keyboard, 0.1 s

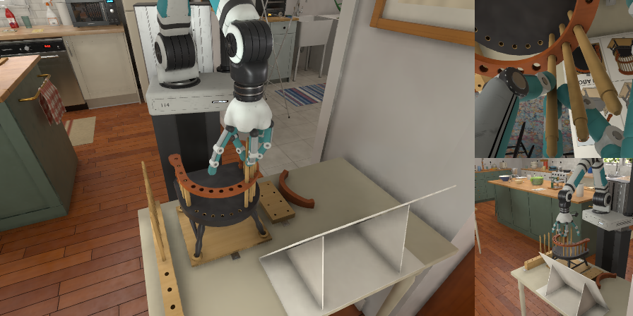R 25 350 501, 1 100 -2, 75 -2 -66, 7, tips 0 -11 147, 89 -29 145, 6 8 146, -9 10 147, -89 -29 145. Base. Camera 662, 0 58 82, 100 0 0

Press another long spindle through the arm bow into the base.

> thumb 0 -2 0 middle 2 1 -1 ring -1 1 -1
